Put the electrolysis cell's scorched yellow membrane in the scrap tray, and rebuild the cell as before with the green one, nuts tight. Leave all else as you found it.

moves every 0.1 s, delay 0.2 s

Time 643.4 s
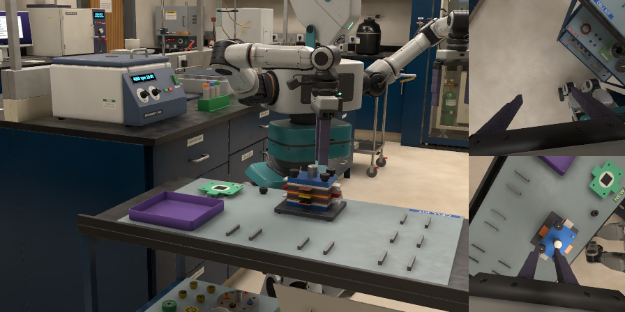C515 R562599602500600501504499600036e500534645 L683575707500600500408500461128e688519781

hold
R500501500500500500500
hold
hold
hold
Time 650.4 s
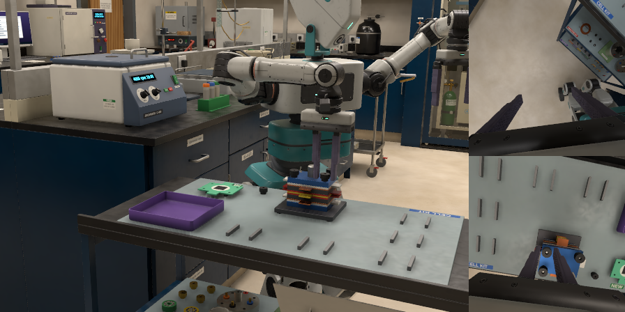C515 R563608600500600500414500551033e500541642 L683575707500600500408500461128e688519781

R500500500500559500500e502491503
R500500500500555500481
R500499500500534500500
R500500500500512500500
R500500500500502500500
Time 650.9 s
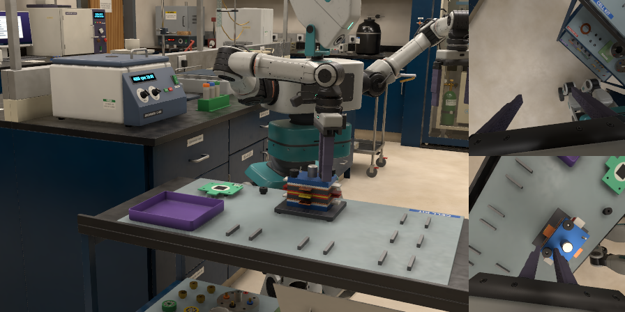C515 R563608600500600500506500600033e501538643 L683575707500600500408500461128e688519781

hold
hold
hold
hold
R500500500500475500500
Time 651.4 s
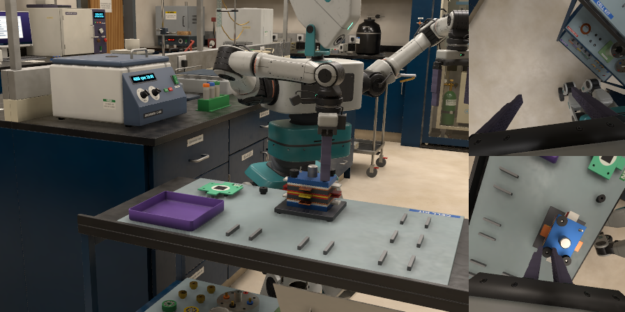C515 R563608600500600500516500599023e501537643 L683575707500600500408500461128e688519781

R500500500500450500500
R500500500500442500500
R500500500500441500500
R500500500500441500500
R500500500500441500500e500503499
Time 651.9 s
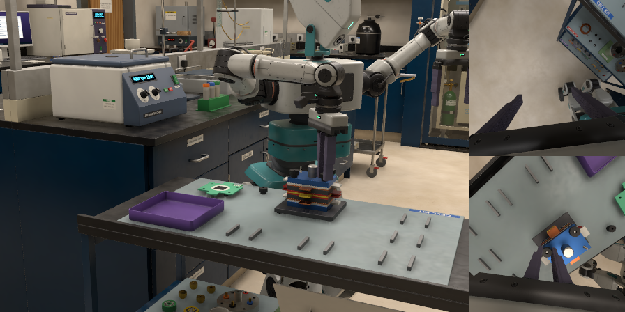C515 R563608600500600500459500591023e501540642 L683575707500600500408500461128e688519781

R500500500500440500500
R500500500500440500500
R500500500500441500500
R500500500499441500500
R500500500499441500500
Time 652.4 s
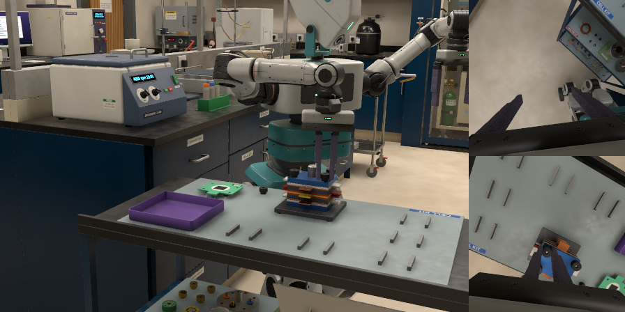C515 R563608600500600500400500502023e500543641 L683575707500600500408500461128e688519781

R500500500500440500500e499502500
R500500500500440500500
R500500500500441500500
R500500500500441500500
R500500500500441500500
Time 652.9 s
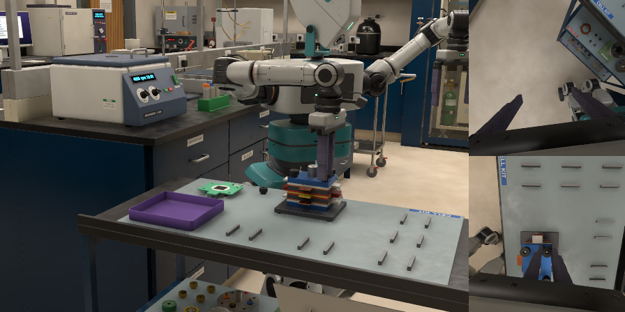C515 R563608600500600500455500411023e500545641 L683575707500600500408500461128e688519781

R500500500500441500500
R500500500500440500500e500501500
R500500501500440500500
R500500501500441500500
R500500501500441500500
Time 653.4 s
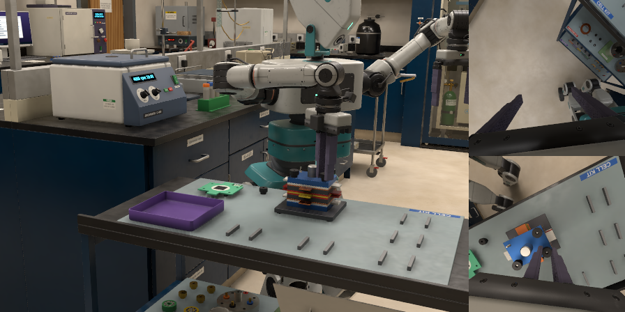C515 R563608600500600500560500420023e500547640 L683575707500600500408500461128e688519781

R500500501500440500500
R500500501500440500500e499501500
R500500501500445500511
R500500501500466500500
R500500501500488500500
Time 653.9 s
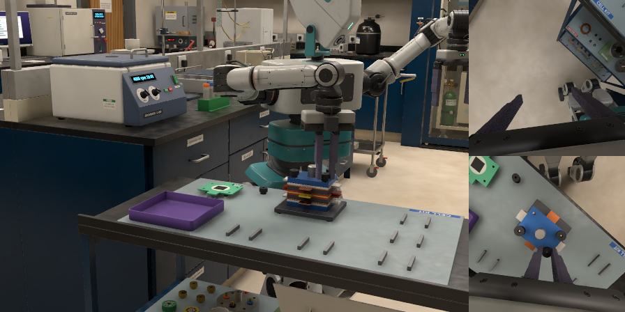C515 R563608600500600500598500520023e500549640 L683575707500600500408500461128e688519781

hold
hold
hold
R500500499500504500500
R500500499500525500500
